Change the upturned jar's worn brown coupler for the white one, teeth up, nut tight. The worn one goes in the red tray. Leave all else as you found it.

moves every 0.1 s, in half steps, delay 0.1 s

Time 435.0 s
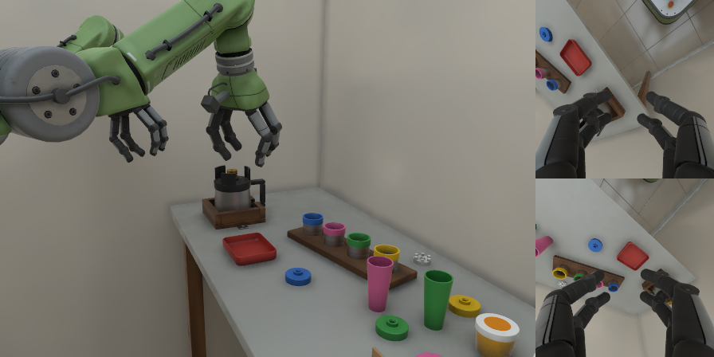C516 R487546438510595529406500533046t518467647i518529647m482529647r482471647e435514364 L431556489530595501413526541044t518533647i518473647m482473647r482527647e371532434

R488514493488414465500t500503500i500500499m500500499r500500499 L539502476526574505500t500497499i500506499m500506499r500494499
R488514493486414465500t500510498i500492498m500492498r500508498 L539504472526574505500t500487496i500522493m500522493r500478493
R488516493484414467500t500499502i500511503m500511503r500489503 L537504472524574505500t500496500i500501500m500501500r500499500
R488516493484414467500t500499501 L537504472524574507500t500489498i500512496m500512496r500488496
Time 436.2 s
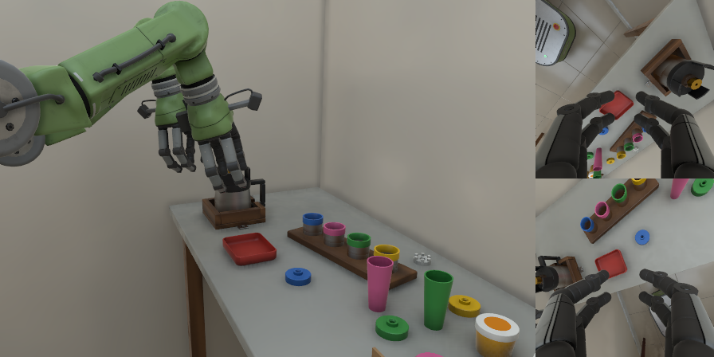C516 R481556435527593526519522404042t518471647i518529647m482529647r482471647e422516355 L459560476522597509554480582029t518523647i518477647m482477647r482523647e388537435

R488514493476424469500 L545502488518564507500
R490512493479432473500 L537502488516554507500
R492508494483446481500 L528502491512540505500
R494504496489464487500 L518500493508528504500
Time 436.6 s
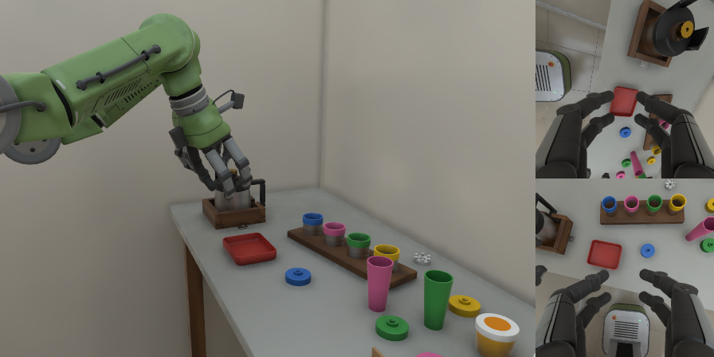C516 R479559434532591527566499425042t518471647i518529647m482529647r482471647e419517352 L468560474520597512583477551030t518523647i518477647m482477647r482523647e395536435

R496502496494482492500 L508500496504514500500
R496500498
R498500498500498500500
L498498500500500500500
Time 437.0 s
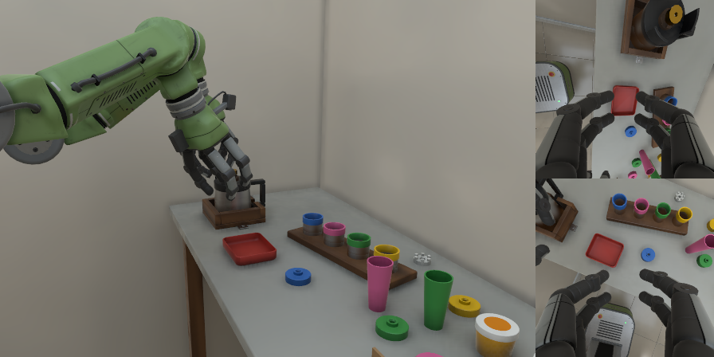C516 R478559434533591527572495431042t518471647i518529647m482529647r482471647e419517352 L469561474521597512586476545030t518523647i518477647m482477647r482523647e395536435

hold
L498498498
hold
R498498498
R496496496
hold
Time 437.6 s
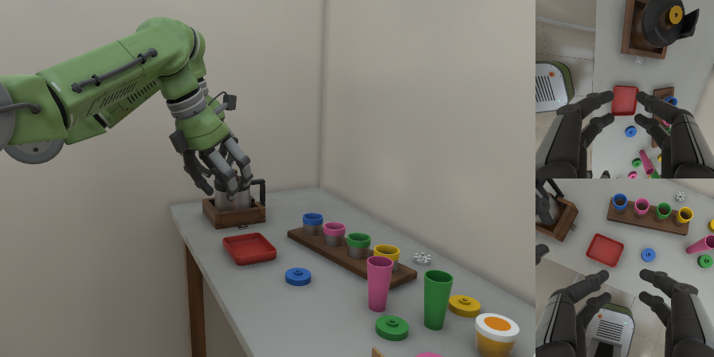C516 R479559434532591527572495431042t518471647i518529647m482529647r482471647e419517351 L469561474521597512586476545030t518523647i518477647m482477647r482523647e395536435

hold
hold
B502499502
B509495510
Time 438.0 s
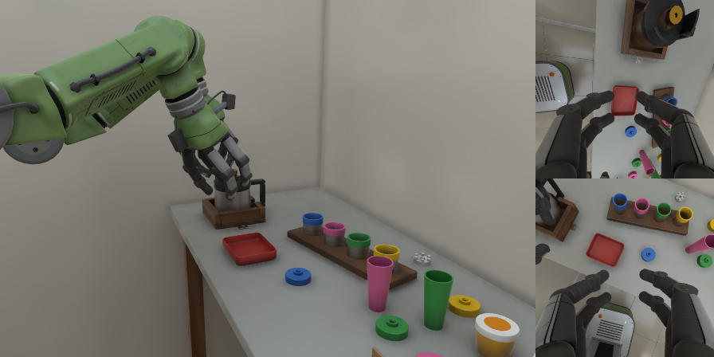C516 R478559434533591527572495431042t518471647i518529647m482529647r482471647e419517351 L469560474521597512586476546030t518523647i518477647m482477647r482523647e395536435

B519488521
B530482532
B538477541
B545473548
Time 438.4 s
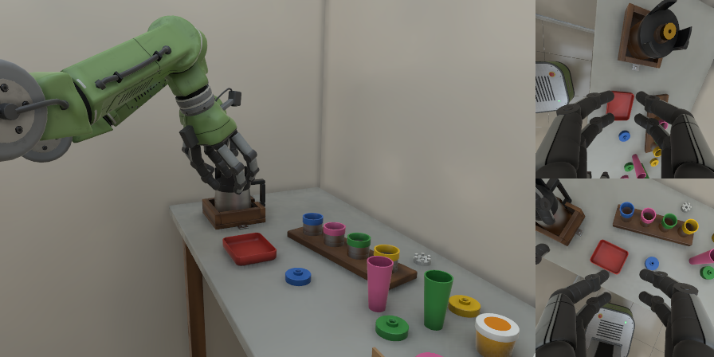C516 R484558443530590530578495437042t518471647i518529647m482529647r482471647e433517356 L471560482520597514581476553030t518523647i518477647m482477647r482523647e402536437

B550471553
B551471554
B549472553
B546473549
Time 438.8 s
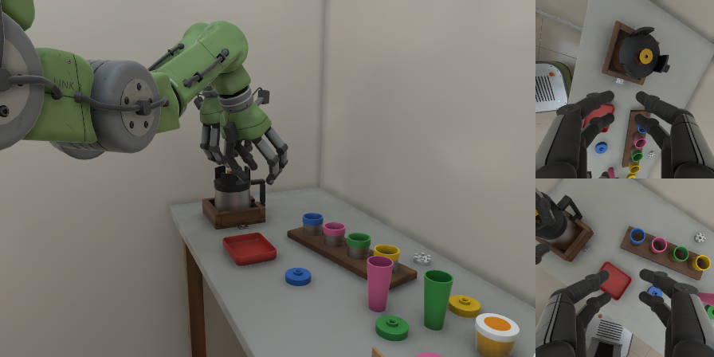C516 R496559462525591534587495450042t518471647i518529647m482529647r482471647e458517368 L477561499517597517572476565030t518523647i518477647m482477647r482523647e415536443

R492496498 B540477543
B531482535
B521487524
B511493512
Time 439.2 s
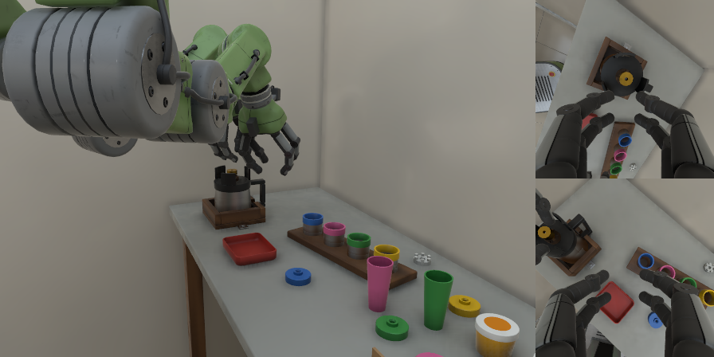C516 R501559476521591537592495460042t518471647i518529647m482529647r482471647e473517378 L478561511515597518565476572030t518523647i518477647m482477647r482523647e422536448

hold
hold
hold
hold
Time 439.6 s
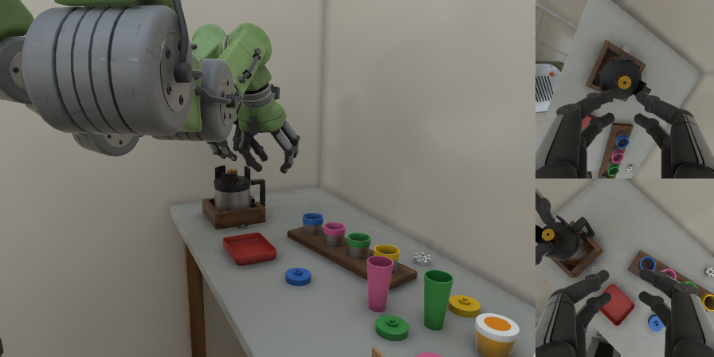C516 R500559476521590537592495460042t518471647i518529647m482529647r482471647e473517378 L476560510516597519564476573030t518523647i518477647m482477647r482523647e422536448

hold
hold
hold
hold
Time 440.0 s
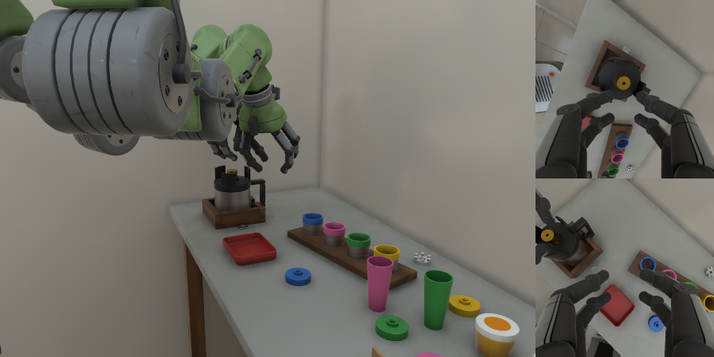C516 R501559477521591537592495460042t518471647i518529647m482529647r482471647e474517379 L478561511515597518564476573030t518523647i518477647m482477647r482523647e422536449

hold
hold
hold
hold
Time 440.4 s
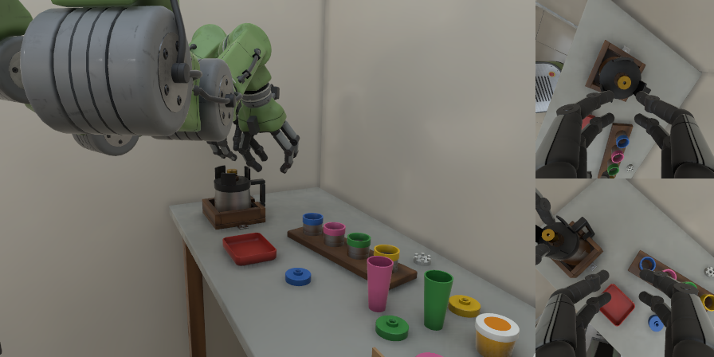C516 R500559477521591537592495460042t518471647i518529647m482529647r482471647e474517379 L477560511515597519564476573030t518523647i518477647m482477647r482523647e422536449

hold
hold
hold
L498500500498508502500t500494500i500505500m500505500r500495500
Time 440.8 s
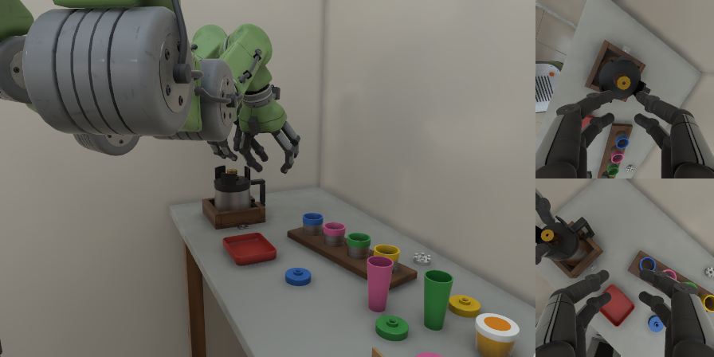C516 R501559477521591537592495460042t518471647i518529647m482529647r482471647e474517379 L477561511515597518564476573030t518523647i518477647m482477647r482523647e422536449

L496506504496518506500
L496510510494528508500t500494500i500505500m500505500r500495500
L497514512493536510500t500496500i500505500m500505500r500495500
L495516514493540514500t500496499i500505499m500505499r500495499
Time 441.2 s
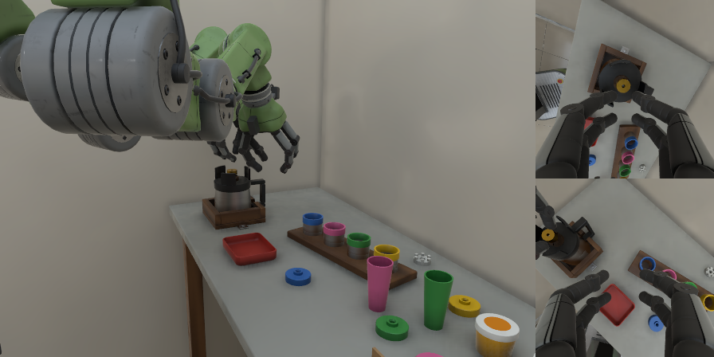C516 R500559477521591537592495460042t518471647i518529647m482529647r482471647e474517379 L477563513512599512578483560017t518516647i518483647m482483647r482517647e424534452

L493516514491544514500t500486494i500519492m500519492r500481492
L495516514491544514500t500498499i500503499m500503499r500497499
L495516512493540512500t500492497i500511496m500511496r500489496
L496522508495532510500t500507503i500493504m500493504r500507504
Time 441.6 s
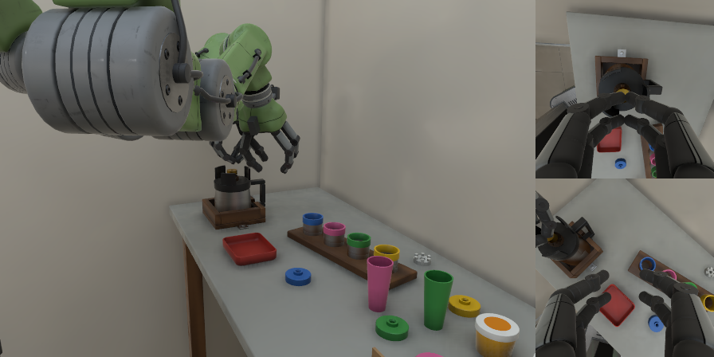C516 R501559477521591537592495460042t518471647i518529647m482529647r482471647e474517379 L475567516504600502594496533001t518509644i518492644m482492644r482508644e427530458

L496528506496524508500
L498530502498512504500
L500526498t500502501
L500514498
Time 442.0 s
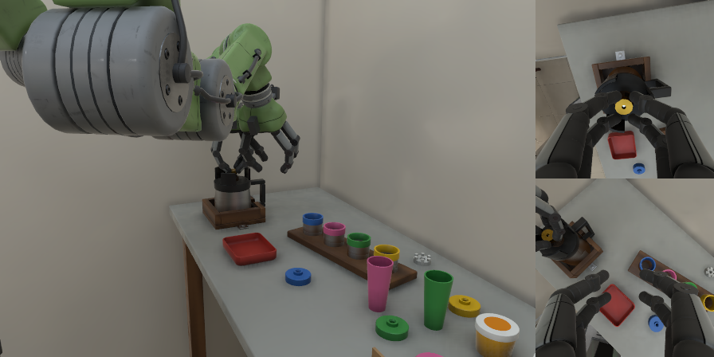C516 R501559477521591537592495460042t518471647i518529647m482529647r482471647e474517379 L475574517500600500597500522011t518514647i518487647m482487647r482513647e428530459

Li500499500
hold
L498498496
hold
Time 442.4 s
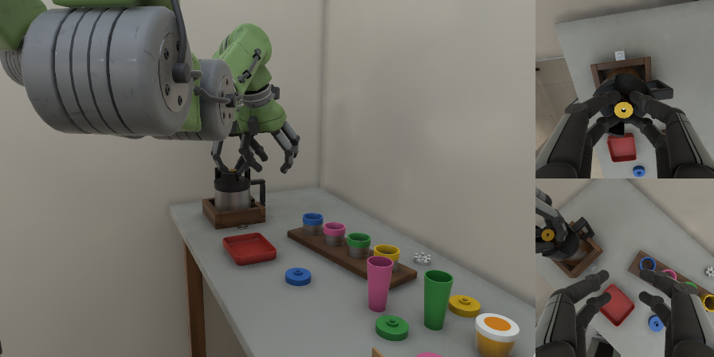C516 R500559477521591537592495460042t518471647i518529647m482529647r482471647e474517379 L475574517500600500597500523012t518514647i518486647m482486647r482514647e428530459

Lt500497500i500503500m500503500r500497500
Lt500495500i500505500m500505500r500495500
Lt500495500i500505500m500505500r500495500
L500498496500496500500t500495500i500505500m500506500r500494500
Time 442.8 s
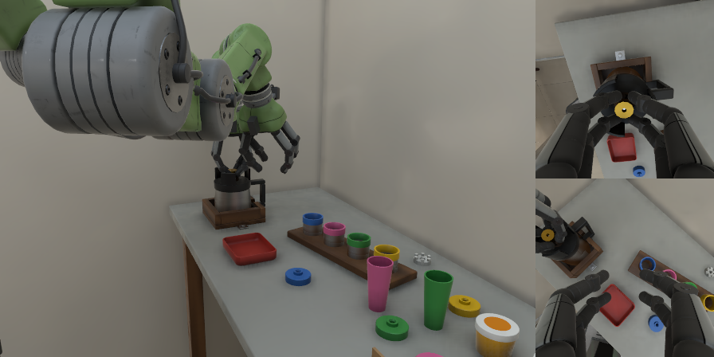C516 R500559477521591537592495460042t518471647i518529647m482529647r482471647e474517379 L475574517500600500597500523004t518510647i518490647m482489647r482510647e428530459

L500498496500492500500t500495500i500505500m500506500r500494500
L500498498500484500500t500497500i500503500m500503500r500498500
L498498498500474500500t500493497i500510496m500510495r500490496
L498500496500454500500t500487494i500519491m500519490r500482491
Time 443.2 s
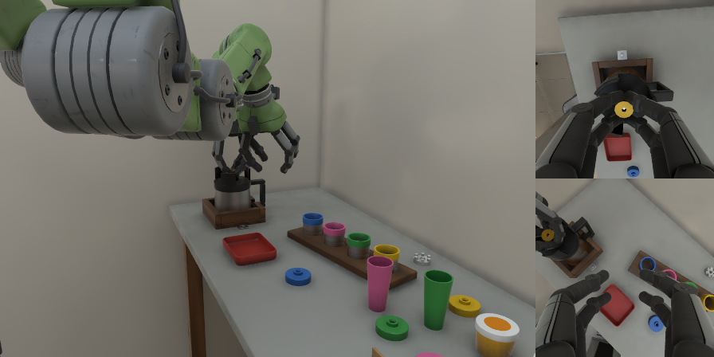C516 R500559477521591537592495460042t518471647i518529647m482529647r482471647e474517379 L475574517500600500594500534000t518506647i518493647m482493647r482506647e428530459

L500498496500432500500t500487493i500519490m500520490r500481490
L500498498500410500500i500515492
L500498498500396500500t500488493i500516491m500520489r500482490
L500500500500390500500t500486493i500518490m500524487r500481489
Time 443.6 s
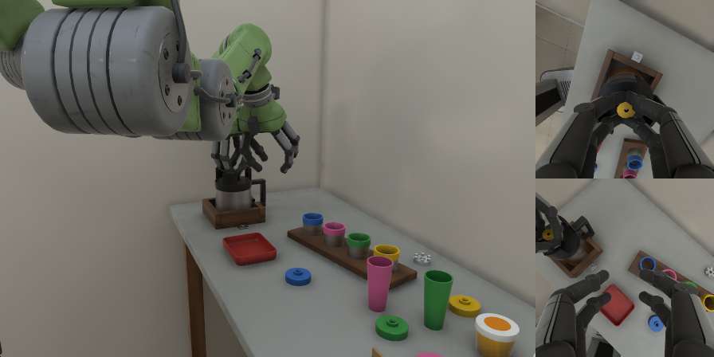C516 R500559476521591537592495460042t518471647i518529647m482529647r482471647e474517379 L475574517500600500557500582000t519505646i518497645m482493647r482502645e427529459

L500500500500388500500t499484492i500520489m500525486r500481489
L498498500500388500500t499483491i500521488m500527485r500480488
L498498498500388500500e502496500
L498500498500388500500
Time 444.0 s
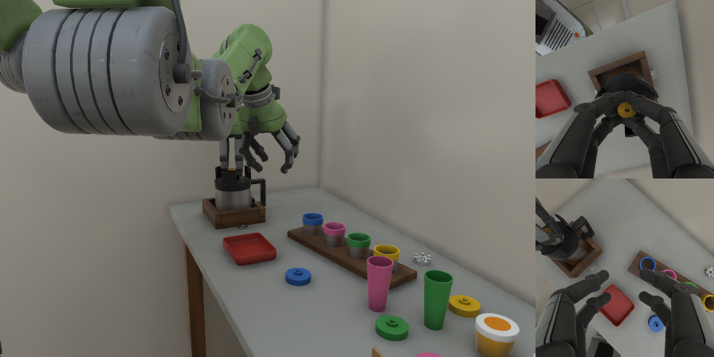C516 R501559477521591537592495460042t518471647i518529647m482529647r482471647e474517379 L475574517500600500478500598000t519504646i518497645m482492648r482502645e427528458

L498500498500388500500m500527484
L498498498500388500500
L496498498500388500500
L498498498500388500500e500492500
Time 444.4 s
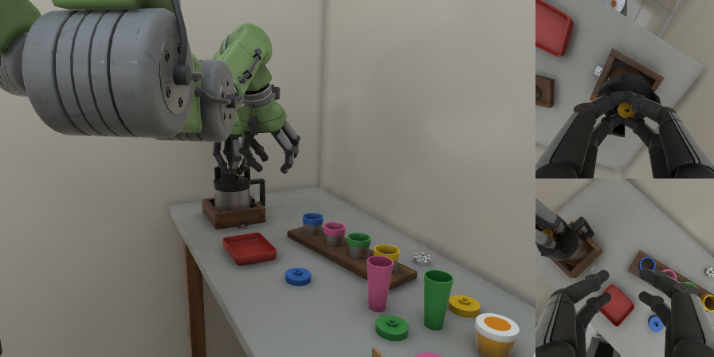C516 R501559477521591537592495460042t518471647i518529647m482529647r482471647e474517379 L475574517500600500413500550000t519504646i518496645m482492648r482502645e427526458

L498498498500388500500
L498498498500388500500
L498498496500388500500
L498498496500388500500e500492498
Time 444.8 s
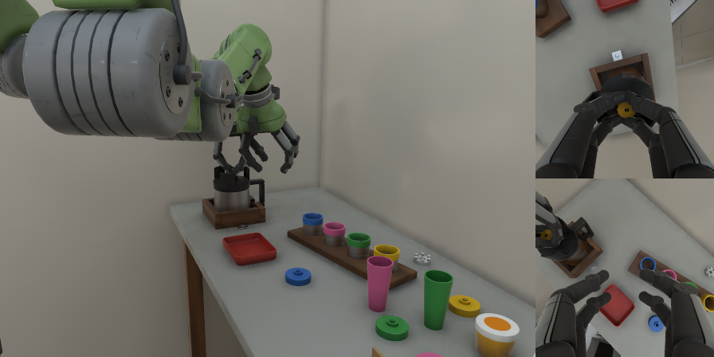C516 R501559477521591537592495460042t518471647i518529647m482529647r482471647e474517379 L475574517500600500405500470000t519504646i518496646m482492648r482502645e427523458

L500500496500388500500
L500500498500388500500
L500498498502388500500
L500498498502388500500e498492496
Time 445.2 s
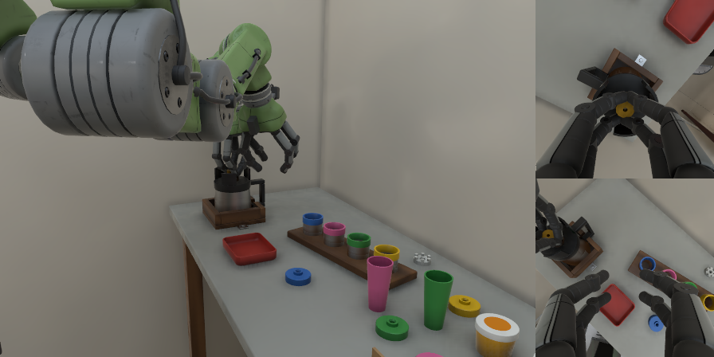C516 R500559476521591537592495460042t518471647i518529647m482529647r482471647e474517379 L475574517500600499457499410000t518509648i518499645m482490648r482499644e427521458

L500498500502386500500
L500498500500386500500m500531483
L500498498500388498500t500481490i500515491m500528485r500485491
L498498498502388500500t500480489i500517489m500530483r500483489e500490500
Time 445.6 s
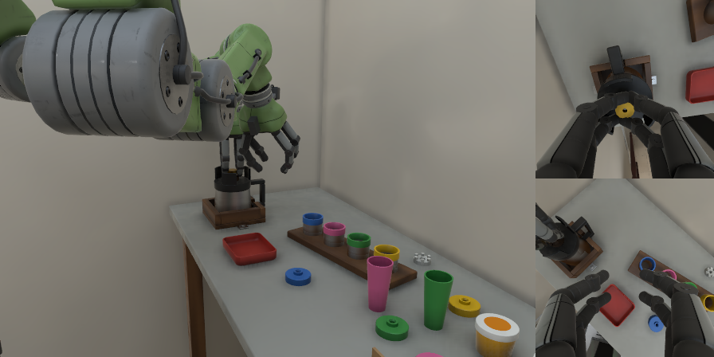C516 R501559477521591537592495460042t518471647i518529647m482529647r482471647e474517379 L475574517500600499538499407000t518507647i518501644m482490648r482499644e426518457

L498498498502388500500
L500498498500390500500
L500498498500396500500t500481490r500482490
L500498498500434500500
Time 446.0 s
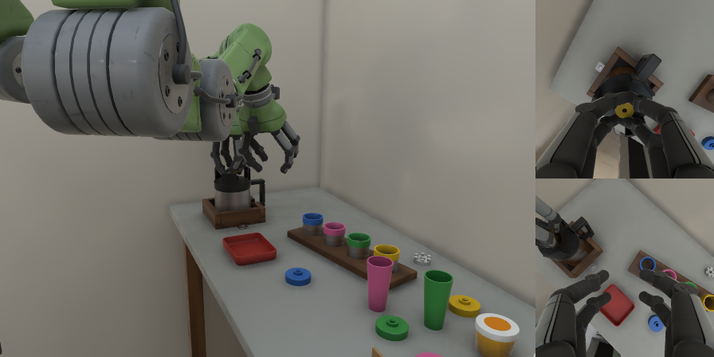C516 R501559477521591537592495460042t518471647i518529647m482529647r482471647e474517379 L475574517500600500593500463000t518507647i518500643m482490648r482499643e426515457

L500498498i500518490
L500498498502496500500t500483491i500515492m500526486r500486492
Lt500485493i500511495m500523489r500489495
L500498498500500500500r500489494
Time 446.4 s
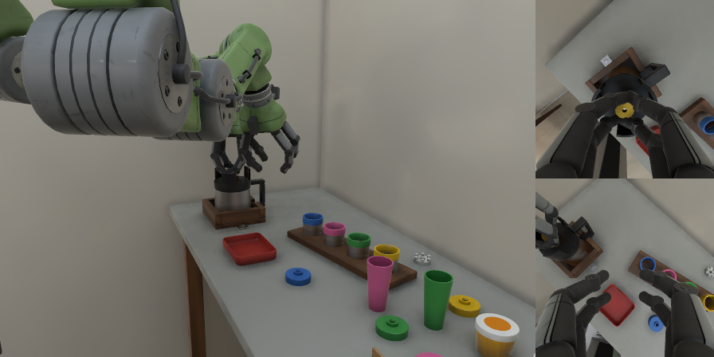C516 R500559477521591537592495460042t518471647i518529647m482529647r482471647e474517379 L475574517500600500596500474000t519507647i518500644m482490648r482499644e426515457

hold
Lm500522489r500489494
L498498498500502500500t500491495i500506497m500516492r500495497
L498498498500506500500t500501498i500495501m500505496r500506501
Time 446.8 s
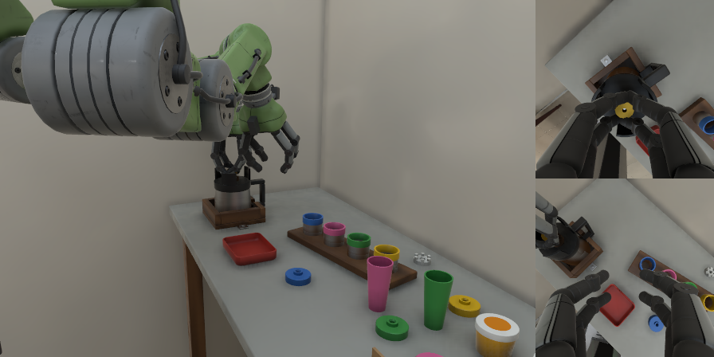C516 R500559477521591537592495460042t518471647i518529647m482529647r482471647e474517379 L475574517500600500596500473000t519506647i518499644m482490648r482500644e426514457

L500498498500514500500t500507499i500488502m500497498r500513502
Re500498502 L500498498500526500500t500509500i500486503m500494499r500514503e502510502
L500498498502546500500i500485503m500492501r500515504
L500500498500568500500t500503500i500492501r500509502
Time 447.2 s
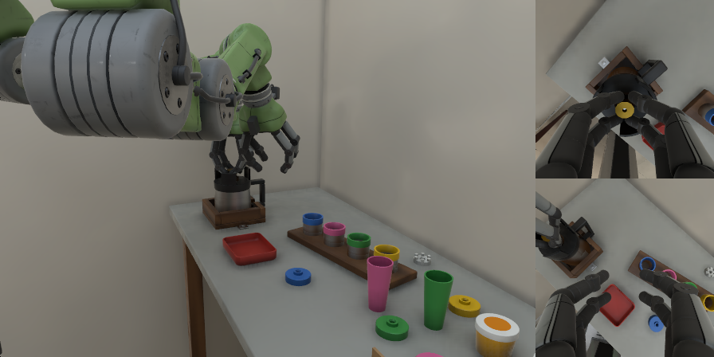C516 R500559477521591537592495460042t518471647i518529647m482529647r482471647e474517379 L475574517500600500589500454011t519514646i518487646m482488646r482513646e426516457

L500498498500590500500i500498500r500502500
R500498498 L498498498500604500500t500499500i500502500r500499500
L498498496500610500500m500501500r500498500
L500498496500612500500m500501500r500498500
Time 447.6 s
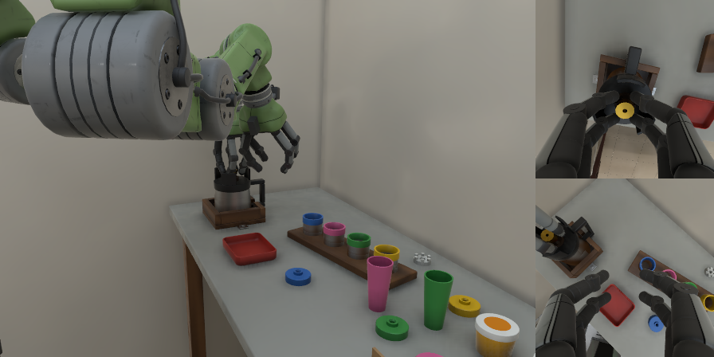C516 R501559477521591537592495460042t518471647i518529647m482529647r482471647e474517379 L475574517500600500535500406013t519514646i518485647m482486647r482515647e426518457

L500498498500612500500
L500498498500612500500
L500498498500612500500
L500498498500612500500
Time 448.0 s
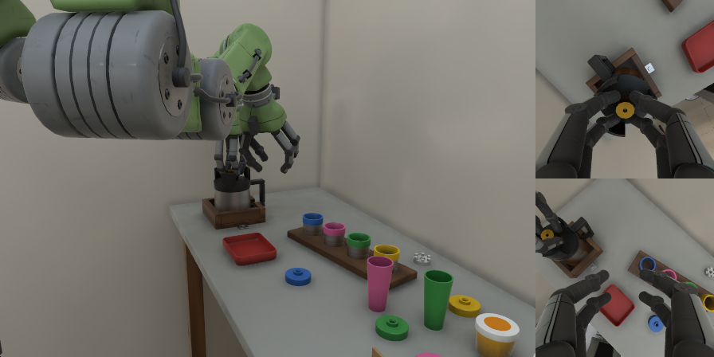C516 R501559477521591537592495460042t518471647i518529647m482529647r482471647e474517379 L475574517500600500455500411012t519514646i518486647m482486647r482514647e427521458

L498498498500612500500
L500498498500612500500m500499500
L500500496500614500500
L500498496500614500500
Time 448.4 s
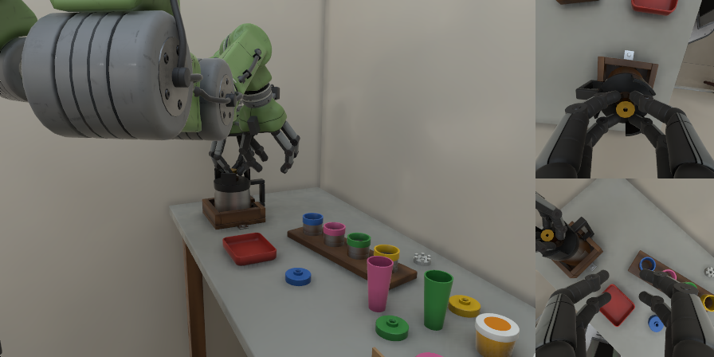C516 R501559477521591537592495460042t518471647i518529647m482529647r482471647e474517379 L475574517500600500404500473012t519514646i518486647m482486647r482514647e427523458

L498498498500612500500
L500498498500612500500
L500498498500612500500
L500498498500612500500
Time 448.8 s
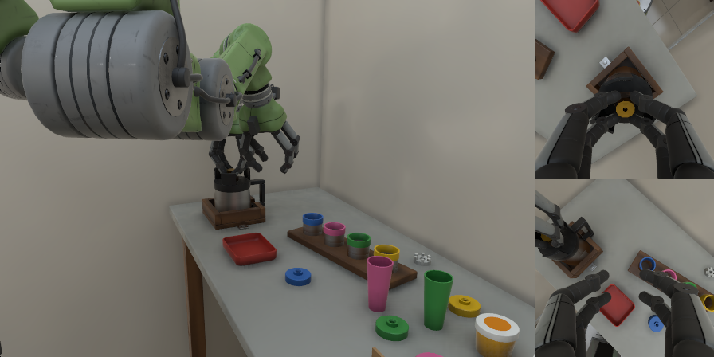C516 R501559477521591537592495460042t518471647i518529647m482529647r482471647e474517379 L475574517500600500415500553012t519514646i518486647m482486646r482514647e427525458

L498498498500612500500
L498498498500612500500
L500498496500612500500
L500498496502612500500
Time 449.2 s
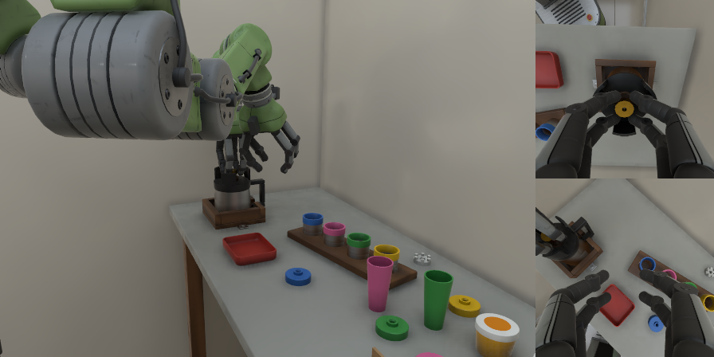C516 R501559477521591537592495460042t518471647i518529647m482529647r482471647e474517379 L475574517500600499482500598012t519514646i518486647m482486646r482514647e427527458

L500498498502614500500
L500498498500614500500
L500498498500612500500
L498498498500612500500
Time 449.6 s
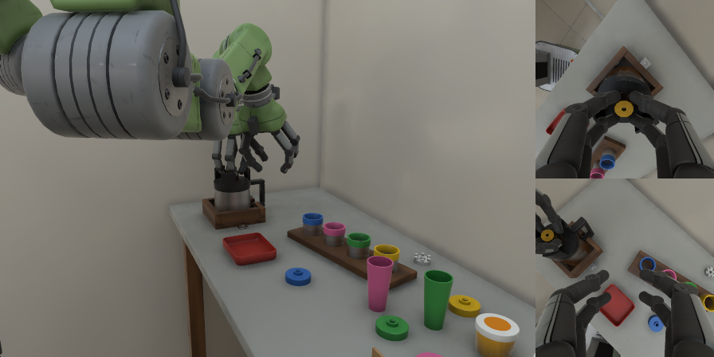C516 R501559477521591537592495460042t518471647i518529647m482529647r482471647e474517379 L475574517500600500561500579012t519514646i518486647m482486646r482514647e427528459

L498496498500612500500r500501500
L500498496500604500500
L500498496500566500500
L500498498500524500500
